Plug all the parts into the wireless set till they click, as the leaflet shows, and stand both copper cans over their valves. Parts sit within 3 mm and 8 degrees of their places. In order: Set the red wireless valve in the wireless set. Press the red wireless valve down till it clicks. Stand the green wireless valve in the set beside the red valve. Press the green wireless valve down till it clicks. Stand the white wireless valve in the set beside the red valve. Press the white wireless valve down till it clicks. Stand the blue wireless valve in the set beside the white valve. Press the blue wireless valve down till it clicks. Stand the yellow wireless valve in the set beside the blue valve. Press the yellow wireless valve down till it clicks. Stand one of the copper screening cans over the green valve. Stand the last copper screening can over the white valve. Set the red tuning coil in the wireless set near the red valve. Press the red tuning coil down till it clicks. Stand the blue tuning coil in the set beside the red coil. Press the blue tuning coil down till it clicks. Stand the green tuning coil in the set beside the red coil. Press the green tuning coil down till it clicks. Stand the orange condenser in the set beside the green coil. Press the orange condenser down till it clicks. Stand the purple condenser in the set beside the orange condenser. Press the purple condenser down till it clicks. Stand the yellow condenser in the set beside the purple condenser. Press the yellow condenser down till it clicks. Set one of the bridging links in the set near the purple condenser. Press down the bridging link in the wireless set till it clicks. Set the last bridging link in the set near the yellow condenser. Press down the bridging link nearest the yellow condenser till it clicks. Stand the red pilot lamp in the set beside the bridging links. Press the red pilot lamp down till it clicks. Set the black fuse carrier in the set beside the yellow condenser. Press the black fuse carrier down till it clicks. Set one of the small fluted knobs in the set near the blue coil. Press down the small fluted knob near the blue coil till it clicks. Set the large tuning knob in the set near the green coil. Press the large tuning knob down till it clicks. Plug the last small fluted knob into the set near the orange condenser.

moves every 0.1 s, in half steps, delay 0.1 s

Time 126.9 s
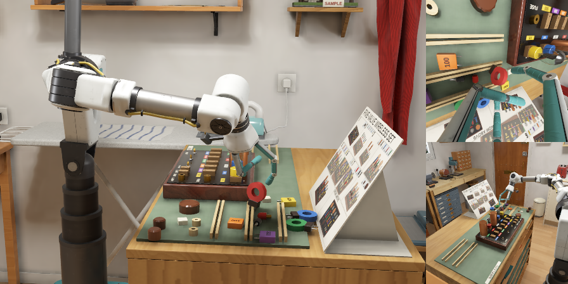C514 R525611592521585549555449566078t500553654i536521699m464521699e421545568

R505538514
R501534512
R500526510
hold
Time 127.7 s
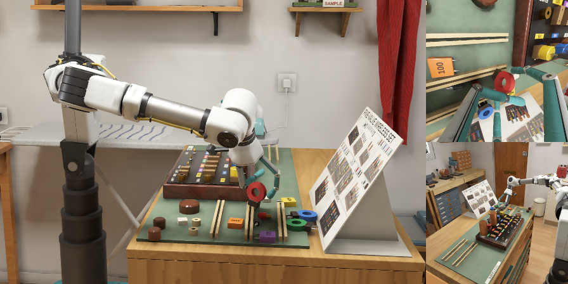C514 R527620594517586548558452566078t500553654i536521699m464521699e425546570

Ri489493500m511493500
Ri484490502m516490502
Ri484490502m517490502
Ri484492502m517492502
Ri480493500m521492499
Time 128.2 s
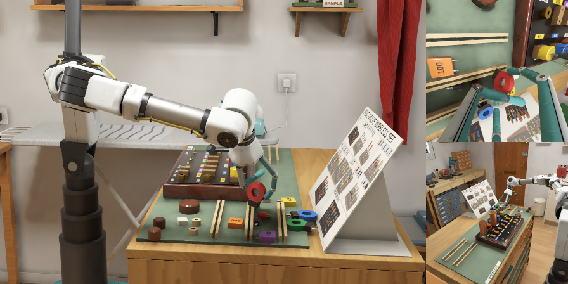C514 R527620594517586548558452566065t500553654i529514702m471514702e425546570

Ri478494499m522493498
Ri479496497m520495497
Ri480496497
Rm519496496
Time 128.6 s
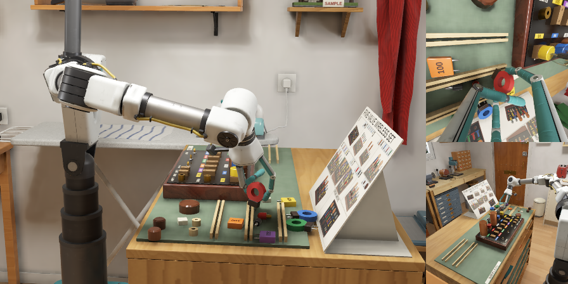C514 R527620594517586548558452566061t500553654i527512706m474511705e425546570

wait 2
R497480502
R497458502
R498422504500498500500
R500392503499496498500
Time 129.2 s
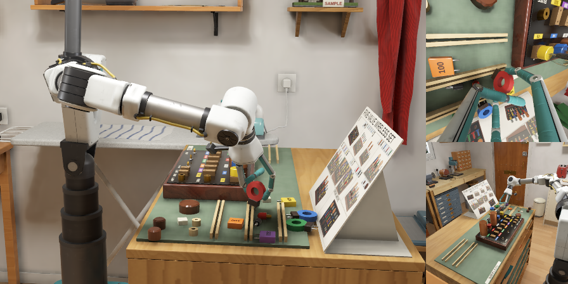C514 R526618594517586548558452566061t500553654i527511706m474511705e425545570

R500364503499492498500
R500348503499488498500
R497346507499488498500e523450518
R494354516498486497500e521448519
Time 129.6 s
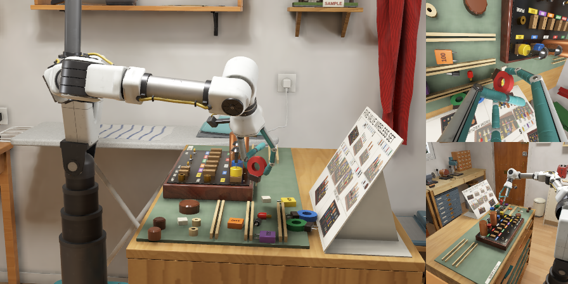C514 R527599593516586548555452568061t500553654i527511706m474511705e425540571

R488370541499486496500
R480390568499486496500
R470412603499484496500
R465432629499482496500
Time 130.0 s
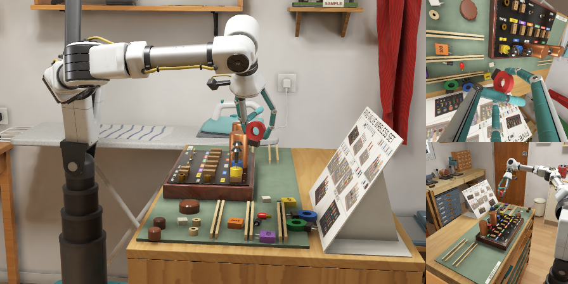C514 R525578598514586549549451572061t500553654i527511706m474511705e427532573

R460450647499482496500
R457466656499480496500e494486502
R457478659501480494500e497488502
R455486660501480494500e505484506
